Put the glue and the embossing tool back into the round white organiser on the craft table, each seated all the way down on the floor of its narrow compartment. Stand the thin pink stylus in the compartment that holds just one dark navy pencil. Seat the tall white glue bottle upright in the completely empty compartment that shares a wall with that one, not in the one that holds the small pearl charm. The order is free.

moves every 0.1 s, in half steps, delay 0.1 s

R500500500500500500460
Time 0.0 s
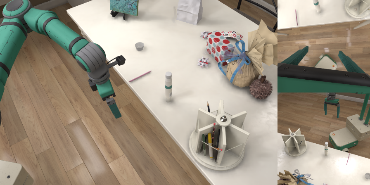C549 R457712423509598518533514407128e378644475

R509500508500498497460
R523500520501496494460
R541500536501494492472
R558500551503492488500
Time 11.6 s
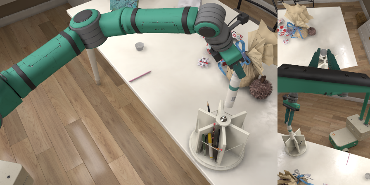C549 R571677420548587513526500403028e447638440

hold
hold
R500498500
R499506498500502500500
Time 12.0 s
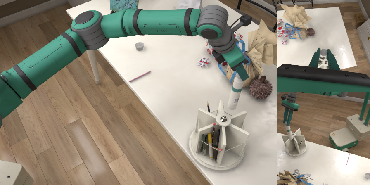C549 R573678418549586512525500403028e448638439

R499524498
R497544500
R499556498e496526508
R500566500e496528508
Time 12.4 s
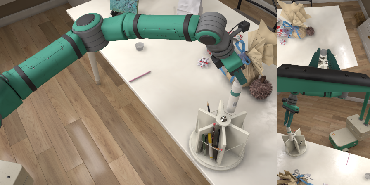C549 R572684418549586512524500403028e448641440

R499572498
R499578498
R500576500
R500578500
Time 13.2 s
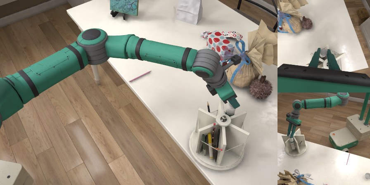C549 R572716417549586512524500403028e446658442

R500530503
R500520503
R498516504
R500510503
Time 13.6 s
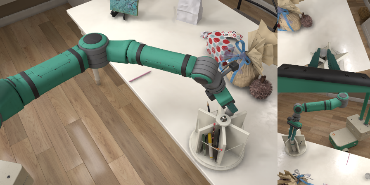C549 R572723418549586512524500403028e446662442

R499502496
R501500494
hold
R502500499
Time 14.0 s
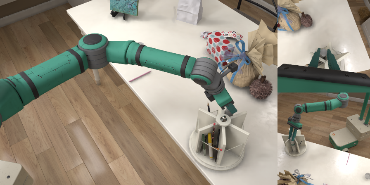C549 R572724418549586512524500403028e446663442

R502500499500500500514
hold
hold
hold
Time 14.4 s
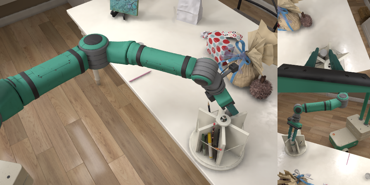C549 R572724418549586512524500403042e446663442

hold
hold
hold
hold
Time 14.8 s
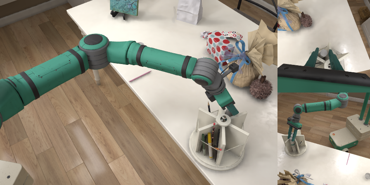C549 R572724418549586512524500403042e446663442

R497500502
hold
hold
hold
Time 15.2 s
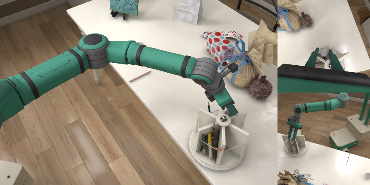C549 R572724418549586512524500403042e446663442

R493480501
R486458501
R470448514502500499500e474468528
R453454527502498499500e455472543
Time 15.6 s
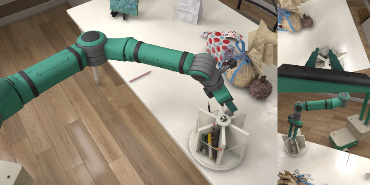C549 R570718418549586512524500403042e445661443

R429470552502494496500e431486560
R416490567502492493500e410500570
R409506578504492492500e400512570
R407518576504494492500e396518562
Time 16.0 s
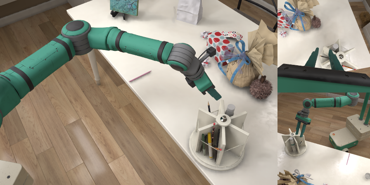C549 R554713431552583517529501404042e431657456

R406526575502492493500
R408528574502492493500
R409534572503494495500
R408538571503494495500
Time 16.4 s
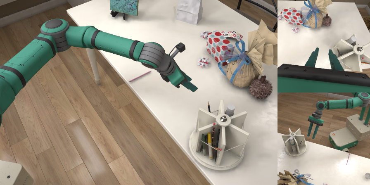C549 R534719447557580522534502406042e407663468

R408540571504492492500
R408540571504492492500
R410540570502494493500
R410540570503494495500
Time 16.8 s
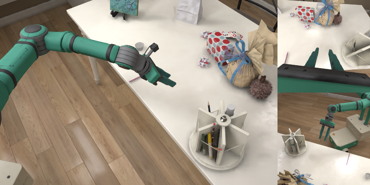C549 R514727462560575527539502408042e383671473

R408540571504492492500
R409540572504492492500
R408540571502494493500
R410540570502494493500
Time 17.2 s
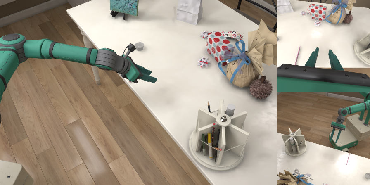C549 R494736478563571532544502410042e357679472

R410540570504494492500
R411544571504494492500
R415550573504494492500
R425556570504492492500
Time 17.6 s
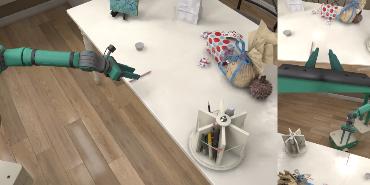C549 R475745493565567536548501412042e334685466

R445564562504492492500e452548462
R466568550502496493500e477552467
R488558533502496496500
R501540520
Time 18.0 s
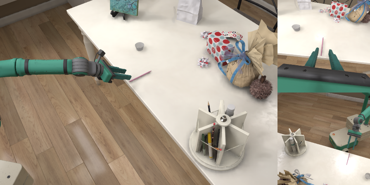C549 R464759505567562540551500414042e324694458

R505522509
hold
hold
hold
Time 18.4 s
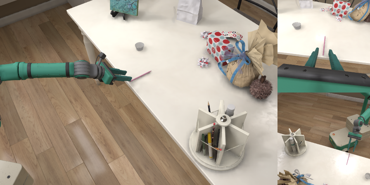C549 R465763507567562541552500414042e325699457

hold
hold
R499500498
R503500495
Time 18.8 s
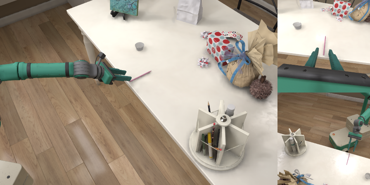C549 R464763507567562541552500415042e324699457

hold
hold
hold
R510516503499500498486
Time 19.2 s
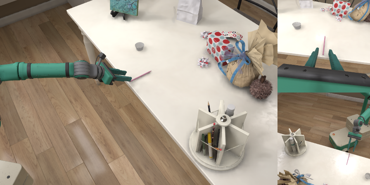C549 R465763507567562541552500415042e325699457

R516532508
R516538510
R513534510502498499500
R511526507
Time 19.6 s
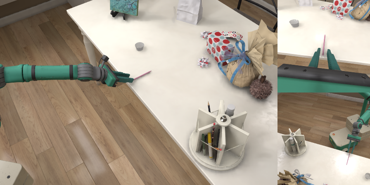C549 R468769508568561541552500414028e328702457

R505516503
R503506500
hold
hold
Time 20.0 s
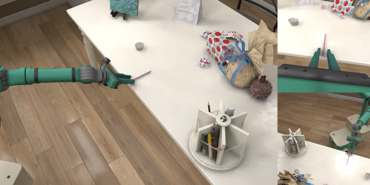C549 R469772509568561542553500415028e330705456

R501502502500500500472
hold
hold
hold
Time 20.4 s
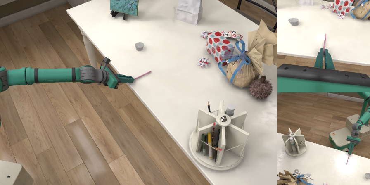C549 R469772509568561542553500415007e330705456

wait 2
R503482495497500500500
R507460492494498499500e499478511
R514432489490496497500e501464520
R521412481485494497500e504454525
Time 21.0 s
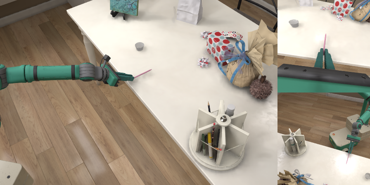C549 R470767508567562541554497416007e330703457

R529398472479490496500
R537396466471486495500
R545398457464482493500
R549400453460480491500
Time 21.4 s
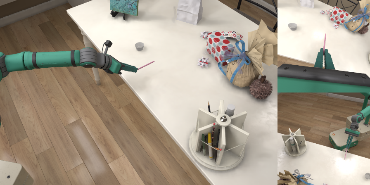C549 R477745502566566535561480423007e333692463

R553402450458478492500
R554406446454476493500
R556408445452474495500
R558410444451472496500
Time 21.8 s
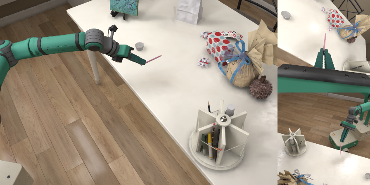C549 R488724490565572524571454446007e344684469

R561412441446468497500
R563416437443466499500
R567424434443464502500e594460512
R572434427443462505500e600460507
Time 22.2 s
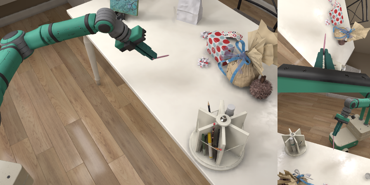C549 R501705477562578508579440487007e361677473

R579446422444464506500e605468500
R582458420448464508500e606474492
R585472417452466510500e607478486
R588480417458468511500e606482479
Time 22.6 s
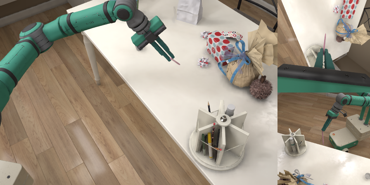C549 R518694460557582492579448533007e384669474

R589486416460470511500e606488472
R589488413460470511500e602490467
R588492415463470511500e598490463
R588494417466474512500e594492458
